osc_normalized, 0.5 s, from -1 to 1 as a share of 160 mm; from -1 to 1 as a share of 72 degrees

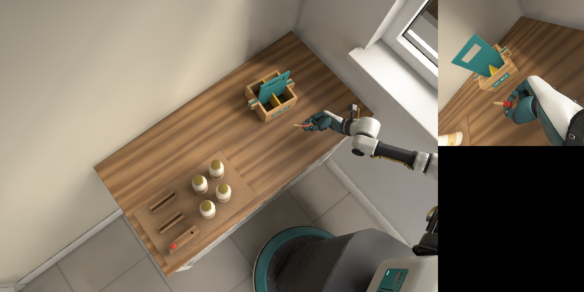R 422 -433 897, 64 67 -38, 48 -73 -48, 4, tips 15 33 124, 16 60 125, 6 44 68, -10 40 61, -20 38 57. Base. Camera 414 159 2170, 18 -25 -95, -84 -55 -2

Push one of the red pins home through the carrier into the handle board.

[-0.008, -0.275, -0.049, 0.295, 0.041, -0.255, 1.00, 0.000, 0.000, 0.000, 0.000, 0.000, 0.000, 0.000, 0.000, 0.000, 0.000, 0.000, 0.000, 0.000, 0.000, 0.000, 0.000, 0.001, 0.001]
